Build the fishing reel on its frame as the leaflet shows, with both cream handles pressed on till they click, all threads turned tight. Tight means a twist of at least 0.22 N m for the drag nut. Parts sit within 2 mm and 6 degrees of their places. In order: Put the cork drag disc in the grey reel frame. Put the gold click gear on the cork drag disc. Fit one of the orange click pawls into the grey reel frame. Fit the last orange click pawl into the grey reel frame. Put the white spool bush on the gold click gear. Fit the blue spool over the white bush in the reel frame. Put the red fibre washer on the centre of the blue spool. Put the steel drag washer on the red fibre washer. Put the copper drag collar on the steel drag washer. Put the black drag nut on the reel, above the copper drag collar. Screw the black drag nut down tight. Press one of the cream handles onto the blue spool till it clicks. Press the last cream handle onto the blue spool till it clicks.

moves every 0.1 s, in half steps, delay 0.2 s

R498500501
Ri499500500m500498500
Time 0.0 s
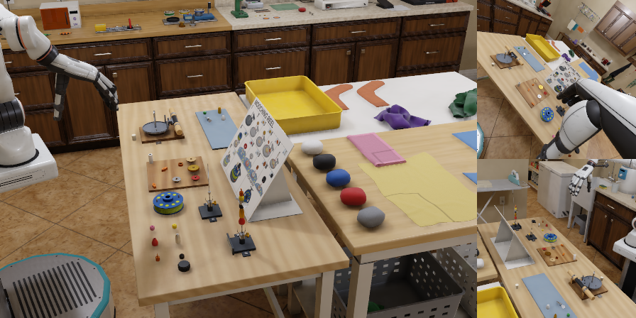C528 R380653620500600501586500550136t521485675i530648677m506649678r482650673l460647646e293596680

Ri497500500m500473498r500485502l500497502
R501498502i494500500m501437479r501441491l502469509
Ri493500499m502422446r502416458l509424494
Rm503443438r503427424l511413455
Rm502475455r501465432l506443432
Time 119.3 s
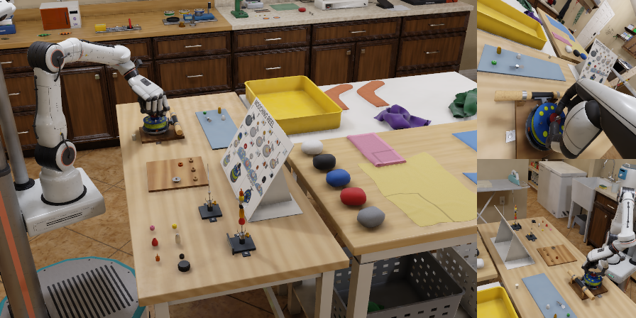C528 R409728769499600500589500454010t525543655i525586656m509563591r486560582l469558574e334633691

Rt500497500i500503500
R500500500t500497500i500505500m500500502r500499501l500500501
Rt499492500i499510500m500499507r500497504l501497504
Rt499494500i498509500m500500509r500496505l501497505
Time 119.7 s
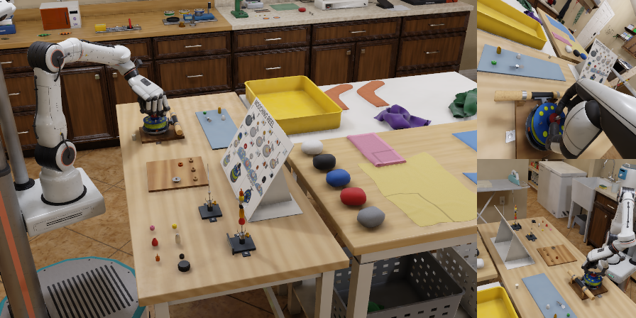C528 R409728769499600500589500454014t525540655i525589657m509563592r486560582l469558574e334633691

Rt499496500m500500509r500499509l500499503
Ri499503500m500500507r500500507l500500502
Rl501500502
Rm500499503r500500503l501500502
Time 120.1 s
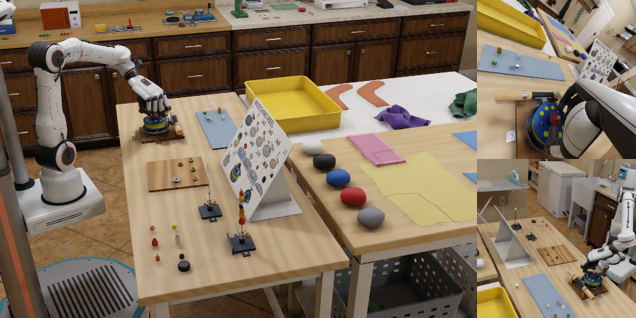C528 R409728769499600500589500454024t524535655i524598657m509562602r486557591l469556579e334633691

R500494497l501500502
R500472493500502500500m500500501l500500502
R500450487l500500503
R499454468500504500500
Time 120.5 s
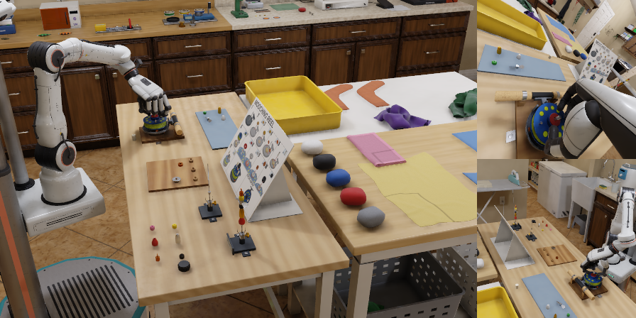C528 R409726769499600499589500454024t524534655i524599657m509561605r486557594l470556581e333633690

R496476445500506500500l501500502
R495494421500508500500
R496502402500510500500
R497508397500510500500l500500501
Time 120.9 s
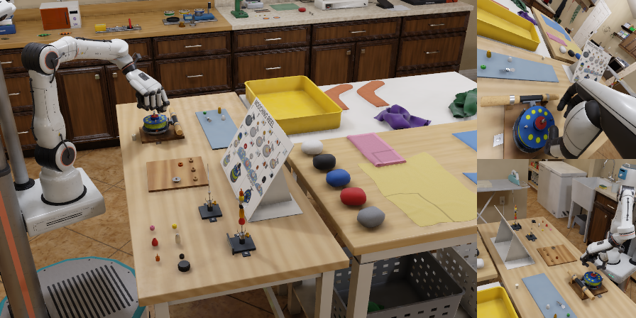C528 R408720758500600500587500451024t524534655i524599657m509562605r486557594l470556584e329633681

R499510396497510500500
R503512395497510500500
R507512394497510500500
R513512395497510500500
